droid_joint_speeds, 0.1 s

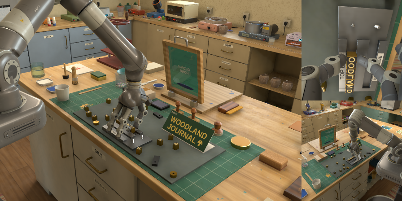R joints -24 55 -47 111 43 53 120, 531 -118 55, -6 1 -100, -98 21 6, 20, tips 0 -22 175, 30 94 177, 0 21 178, -30 99 175. Torso joints 878. Base. Camera -332 -832 693, 74 53 -42, 59 -81 2

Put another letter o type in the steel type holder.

[0.01, 0.03, -0.13, -0.05, -0.01, 0.17, 0.29, 0.86, 0.000, -0.010, 0.001, 0.000, 0.046, -0.020, 0.000, 0.010, 0.000, 0.000, 0.038, -0.020, -0.001, 0.000, 0.000, 0.00]
